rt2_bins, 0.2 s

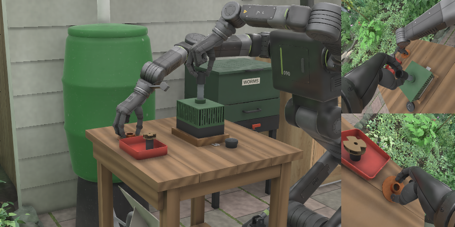R 750 -112 21, 0 0 -100, 100 9 0, 44, tips 15 17 125, 23 77 125, 7 77 125, -11 40 66, -22 39 59. L 534 -2 231, 0 -1 -100, -91 42 -1, 24, tips 15 -26 124, 24 -65 126, 6 -65 125, -10 -43 56, -22 -42 51. Base. Camera 1424 1340 519, -48 -84 -26, -87 50 1

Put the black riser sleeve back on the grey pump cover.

0 128 128 127 128 128 128 137 128 128 128 128 128 128 128 128 128 129 128 128 128 128 128 128 128 109 128 128 128 230 128 128 128 128 128 128 128 128 128 128 128 128 128 128 128 128 128 128
